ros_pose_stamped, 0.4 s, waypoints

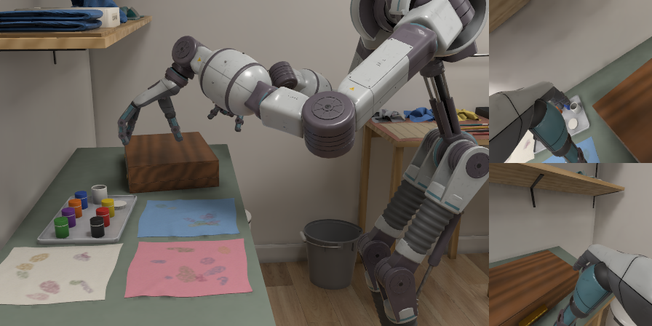R 583 -266 146, 52 25 -82, 64 -75 17, 81, tips 21 -11 153, 22 125 154, 8 54 93. L 809 111 188, 0 0 -100, -100 0 0, 119, tips 22 14 152, 30 -130 154, 6 -130 154. Base. Camera 712 1601 553, -10 -95 -29, -99 11 0
right_pose: {position: {x: 0.5827, y: -0.2659, z: 0.1456}, orientation: {x: -0.887, y: -0.351, z: -0.301, w: 0.024}}
right_gripper: {position: 0.0809}
right_thumb: {thumb_x: 0.0215, thumb_y: -0.0115, thumb_z: 0.1526}
right_index: {index_x: 0.0217, index_y: 0.1253, index_z: 0.1542}
right_middle: {middle_x: 0.0084, middle_y: 0.0544, middle_z: 0.0932}
left_pose: {position: {x: 0.8092, y: 0.1112, z: 0.1882}, orientation: {x: 0.707, y: -0.707, z: 0.000, w: 0.000}}
left_gripper: {position: 0.1190}
left_thumb: {thumb_x: 0.0215, thumb_y: 0.0135, thumb_z: 0.1519}
left_index: {index_x: 0.0299, index_y: -0.1296, index_z: 0.1536}
left_middle: {middle_x: 0.0058, middle_y: -0.1301, middle_z: 0.1545}
base: {forward: 0.0000, left: 0.0000, turn_left: 0.000}

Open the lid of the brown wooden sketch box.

right_pose: {position: {x: 0.5884, y: -0.2336, z: 0.1207}, orientation: {x: -0.897, y: -0.241, z: -0.370, w: 0.027}}
right_gripper: {position: 0.0695}
right_thumb: {thumb_x: 0.0214, thumb_y: -0.0067, thumb_z: 0.1533}
right_index: {index_x: 0.0217, index_y: 0.1207, index_z: 0.1551}
right_middle: {middle_x: 0.0084, middle_y: 0.0544, middle_z: 0.0917}
left_pose: {position: {x: 0.8091, y: 0.1114, z: 0.1884}, orientation: {x: 0.707, y: -0.707, z: 0.000, w: 0.000}}
